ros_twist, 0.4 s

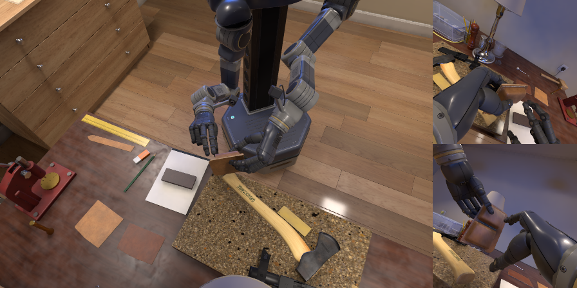R 489 -423 902, 91 -13 -40, 37 -20 91, 96, tips 15 -13 123, 24 103 125, 6 106 125, -10 40 66, -21 39 60. L 555 -379 958, -23 -86 -47, -97 22 8, 16, tips 15 -30 124, 22 -61 126, 5 -61 125, -12 -59 121, -27 -58 109. Camera 907 -488 1633, -52 10 -85, 30 95 -8

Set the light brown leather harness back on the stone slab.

right_twist: {linear: {x: 0.019, y: 0.066, z: 0.039}, angular: {x: -0.13, y: -0.51, z: 0.18}}
right_gripper: {position: 0.096}
right_thumb: {thumb_x: 0.000, thumb_y: 0.000, thumb_z: 0.000}
right_index: {index_x: 0.000, index_y: 0.000, index_z: 0.000}
right_middle: {middle_x: 0.000, middle_y: 0.000, middle_z: 0.000}
right_ring: {ring_x: 0.000, ring_y: 0.000, ring_z: 0.000}
right_little: {little_x: 0.000, little_y: 0.000, little_z: 0.000}
left_twist: {linear: {x: 0.000, y: 0.000, z: 0.000}, angular: {x: 0.00, y: 0.00, z: 0.00}}
left_gripper: {position: 0.002}
left_thumb: {thumb_x: 0.000, thumb_y: 0.000, thumb_z: 0.000}
left_index: {index_x: 0.000, index_y: 0.000, index_z: 0.000}
left_middle: {middle_x: 0.000, middle_y: 0.000, middle_z: 0.000}
left_ring: {ring_x: -0.002, ring_y: -0.002, ring_z: 0.001}
left_little: {little_x: 0.000, little_y: 0.000, little_z: 0.000}
